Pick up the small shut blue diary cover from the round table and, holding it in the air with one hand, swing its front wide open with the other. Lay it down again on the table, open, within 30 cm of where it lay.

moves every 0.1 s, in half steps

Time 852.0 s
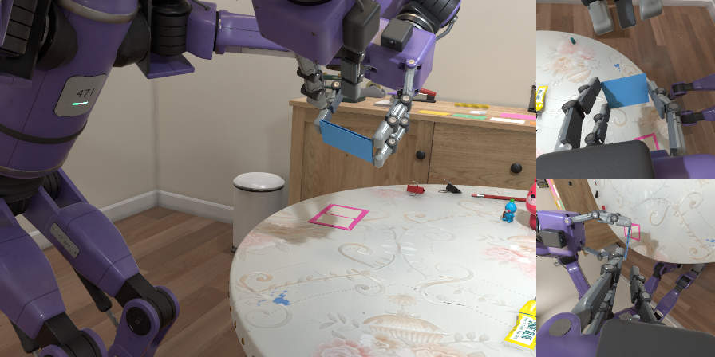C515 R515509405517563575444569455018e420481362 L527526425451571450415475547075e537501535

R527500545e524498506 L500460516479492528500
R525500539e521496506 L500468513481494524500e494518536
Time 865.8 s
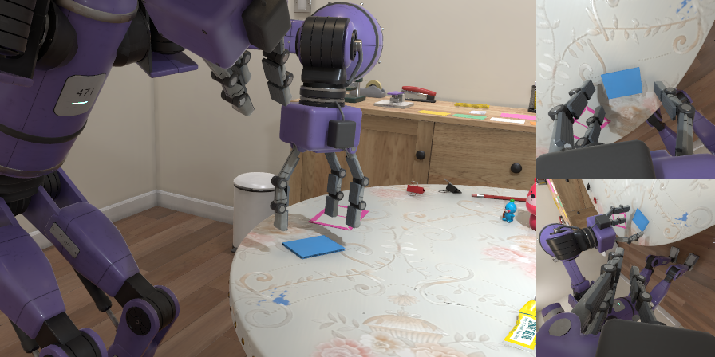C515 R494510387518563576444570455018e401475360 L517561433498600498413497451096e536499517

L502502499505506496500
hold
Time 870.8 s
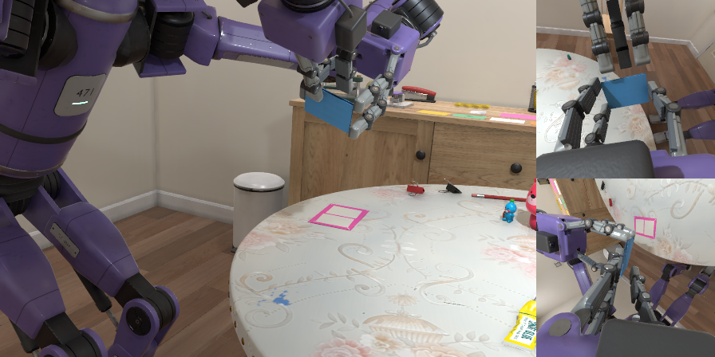C515 R516511426518563576444570455018e422477363 L522518439442551437419466548075e533509555

R500520516
R499514511
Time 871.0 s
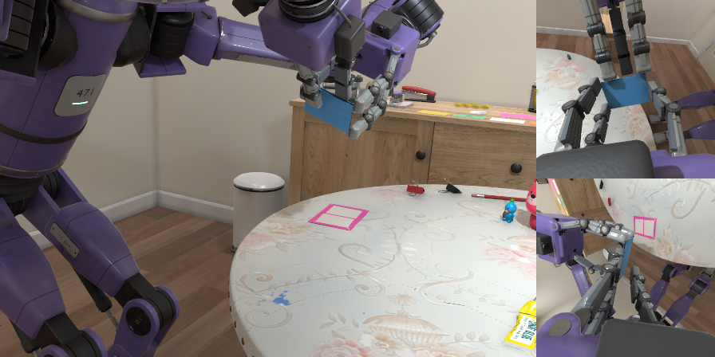C515 R516513428518563576444570455018e422477363 L523518439442551437419466548075e533509554

R497510503505502496500
R493510495510504494500
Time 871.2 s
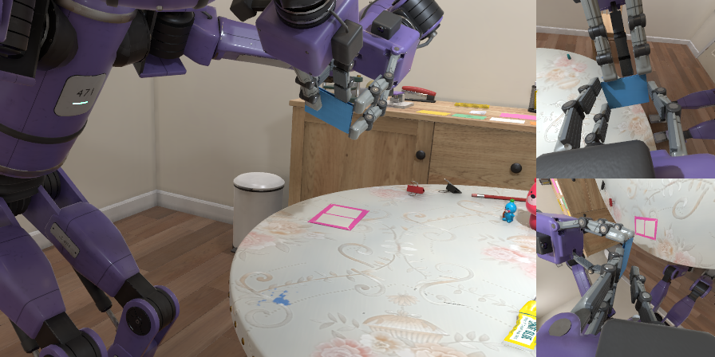C515 R516514428520561577445572458018e421478363 L523518439442551437419466548075e533509554

R487518490518506490500
R484522487522510486500
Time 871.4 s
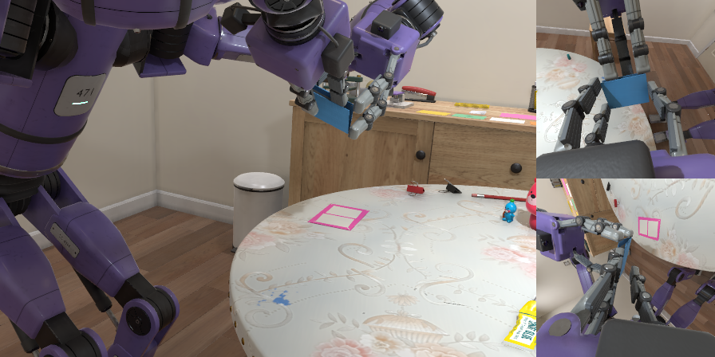C515 R514516427524554581447577465018e418481361 L523518439442552437419466548075e533509554

R483528489527510485500
R484526490524510485500e450530490
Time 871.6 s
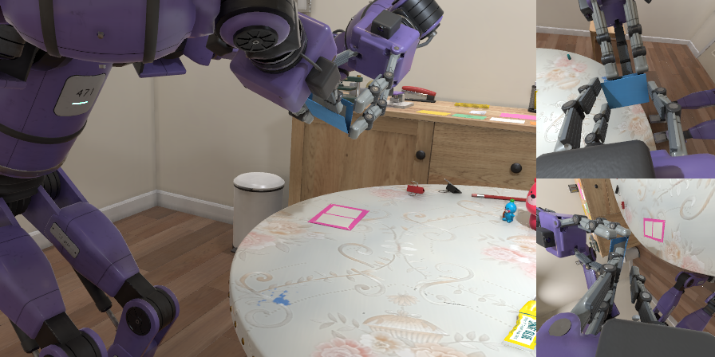C515 R512519426530544584450583474018e412485360 L523518439442551437419466548075e533509555

R488516489515508490500e464512494
R493502488 Le500498503
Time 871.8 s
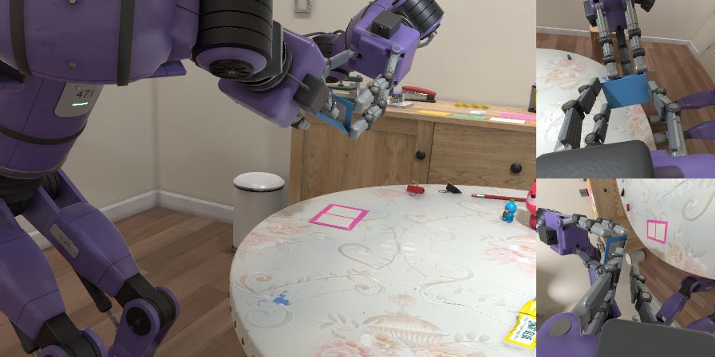C515 R511520424534540585452585479018e408486359 L522518438442551437419466548075e533509554

R502492496
R510486505
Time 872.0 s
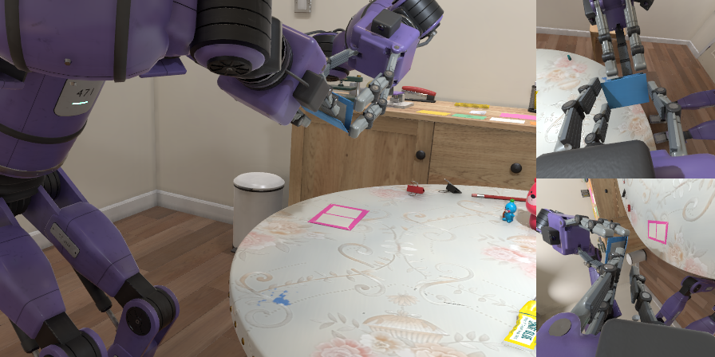C515 R511519424534540585452585479018e407486359 L522518439442551437419466548075e533508555

R510498518
R511504522
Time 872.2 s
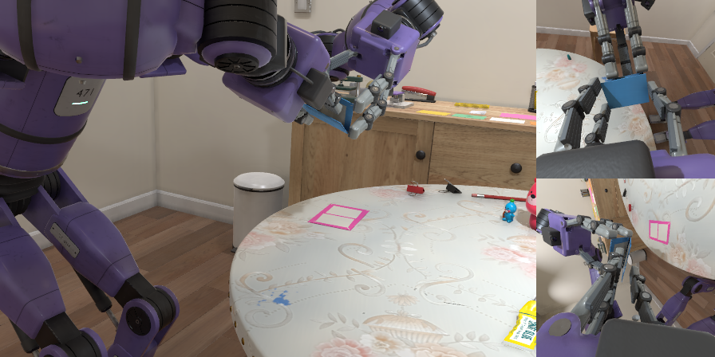C515 R512519426534540585452585479018e409486359 L523518438442551437419466548075e533508555

R507506515
R502502506
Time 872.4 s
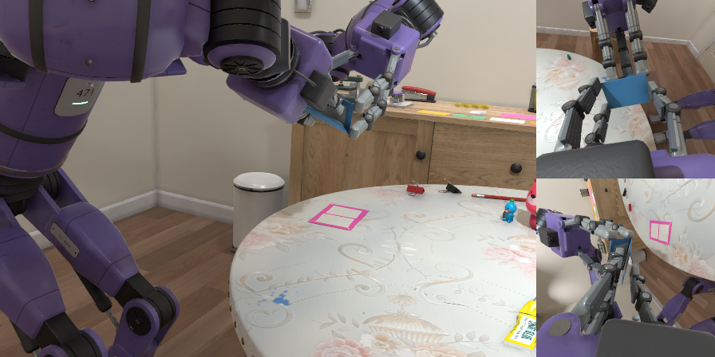C515 R513519428534540585452585479018e410486359 L523518439442551437419466548075e533508555

hold
R500500500
R500500500500500500482
hold
